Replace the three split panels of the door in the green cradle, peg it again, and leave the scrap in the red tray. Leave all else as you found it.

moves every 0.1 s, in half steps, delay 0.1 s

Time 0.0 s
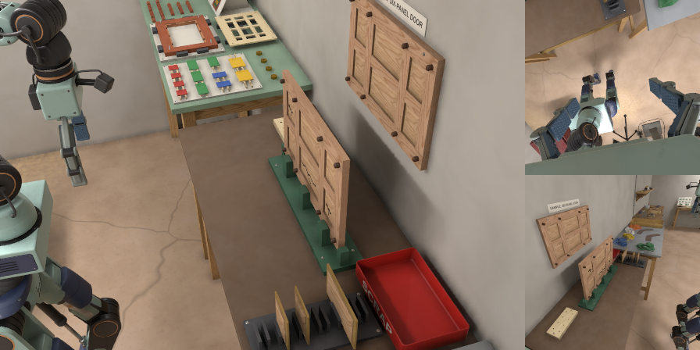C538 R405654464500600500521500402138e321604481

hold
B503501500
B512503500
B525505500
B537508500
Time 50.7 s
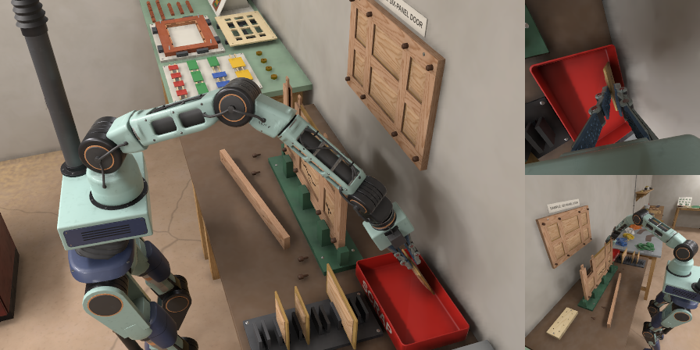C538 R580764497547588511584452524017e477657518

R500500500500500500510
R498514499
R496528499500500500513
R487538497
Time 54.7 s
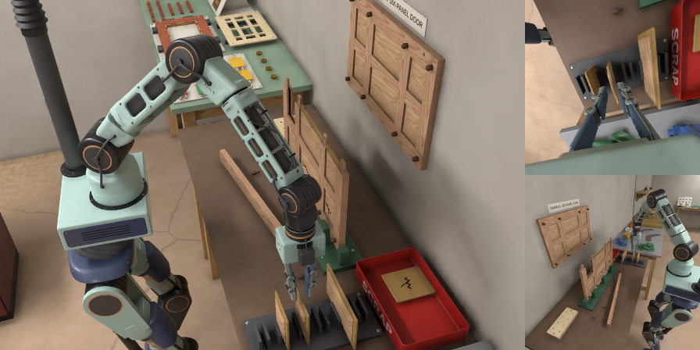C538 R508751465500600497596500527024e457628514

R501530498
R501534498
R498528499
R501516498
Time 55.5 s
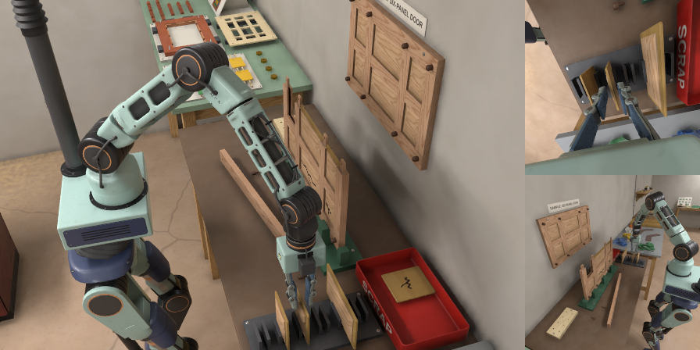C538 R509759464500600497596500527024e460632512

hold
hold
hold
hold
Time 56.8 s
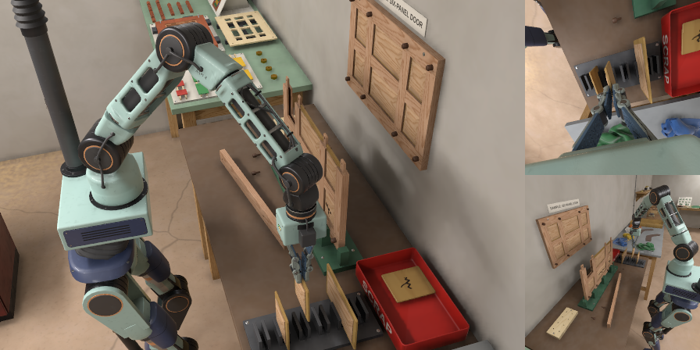C538 R509738469500600497596501527004e453623518

R501432581e456464544
R501440587e456468541
R503446591e457472537
R502448592e459476534
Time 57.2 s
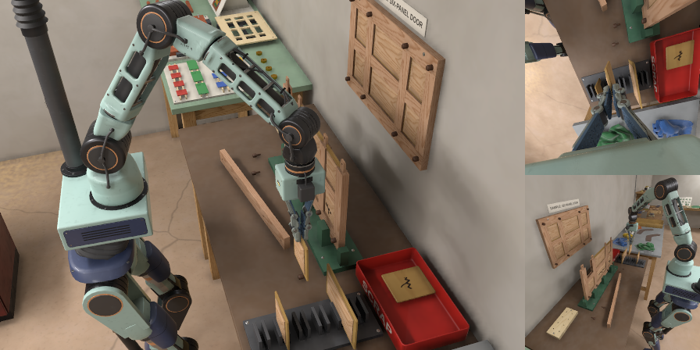C538 R509723487500600496596501527004e442614528

R501450594e460478529
R501452594e460482527
R501452597e464484525
R501450597
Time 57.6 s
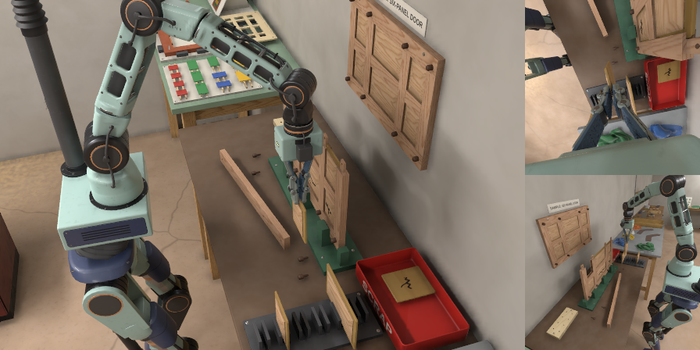C538 R510712507500600496596501527004e433609535

R501452594
R499452595
R501452594
R501452597
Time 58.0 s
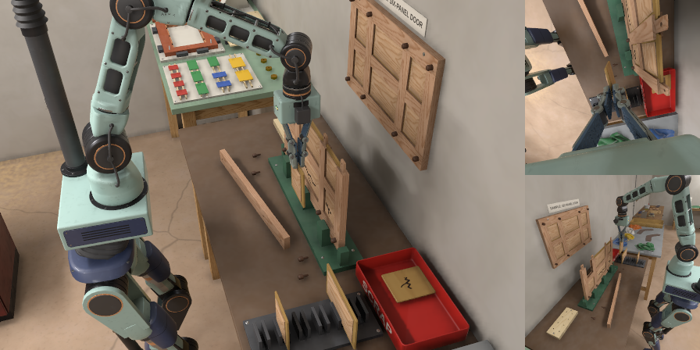C538 R510702528500600496596501527004e427607539

R501452597
R500454598
R501456594
R501456597
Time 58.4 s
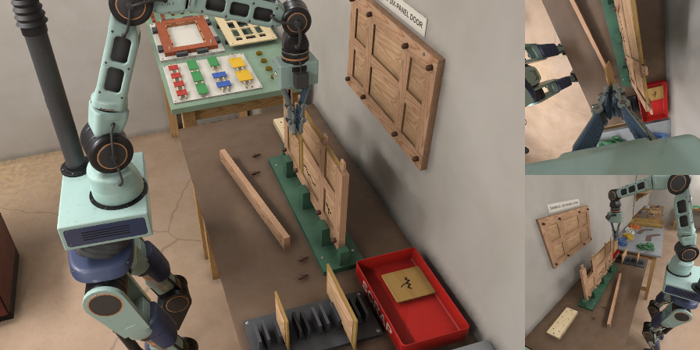C538 R510691549500600496596501527004e424606543

R501458597
R500460601
R501462599
R502462598e515516541
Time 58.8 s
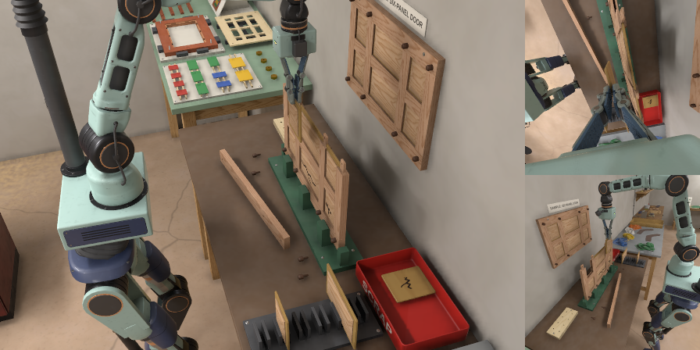C538 R511682571500600496596501527004e426608548

R502464598e520520545
R501466599e524526546
R503470601
R503474601
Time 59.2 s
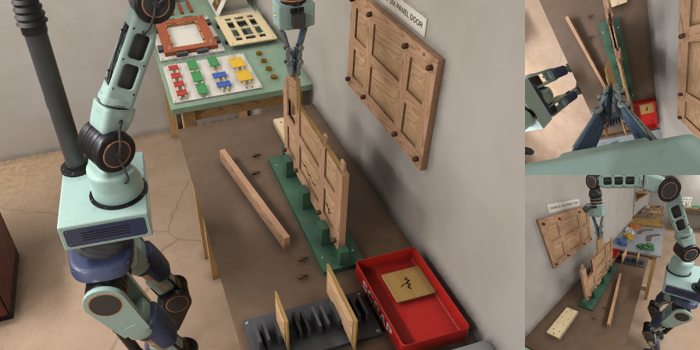C538 R511674592500600496596501527004e431613558

R503480603
R502492598
R503504585
R503518557
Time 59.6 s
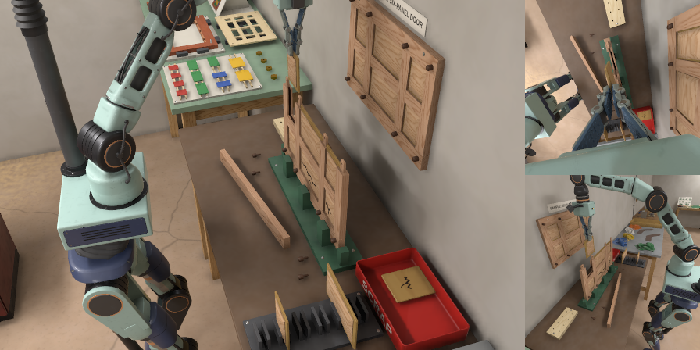C538 R512671614500600496596501527004e439623570

R501526530
R501518511
hold
hold
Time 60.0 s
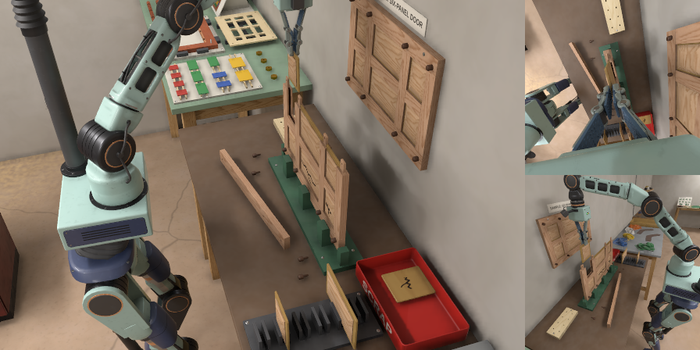C538 R512675620500600497596501526004e442628574

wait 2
R500506497
R498516496499498502500
R498532499
R500544500
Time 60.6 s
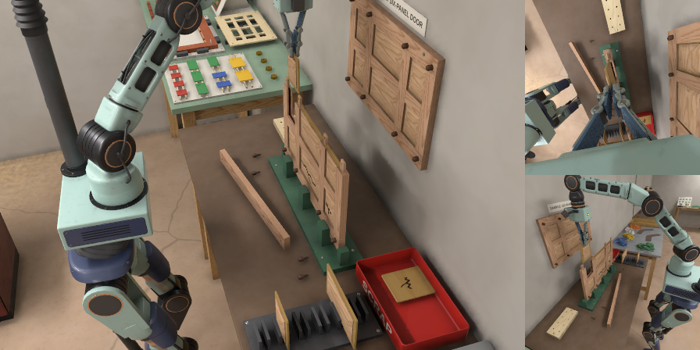C538 R512676619500600497596501527004e442627574

R500544500
R500532500
R500516500
hold
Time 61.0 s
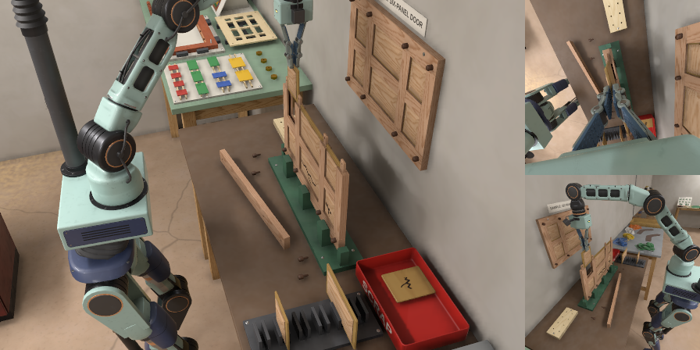C538 R512685620499600497596502528004e440626574

hold
hold
hold
R500516500
R500536500
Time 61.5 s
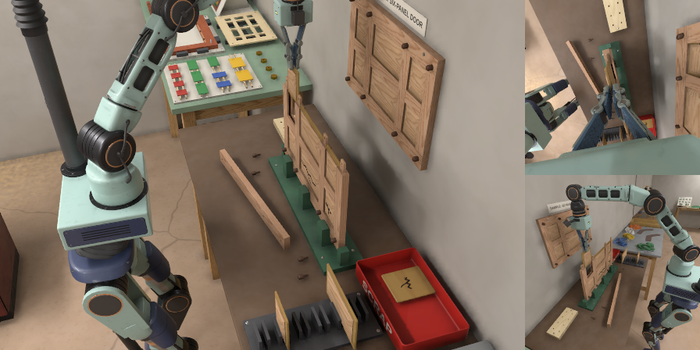C538 R512685620499600497596501527004e440626573

R500558500
R500572500
R500572500
R500564500
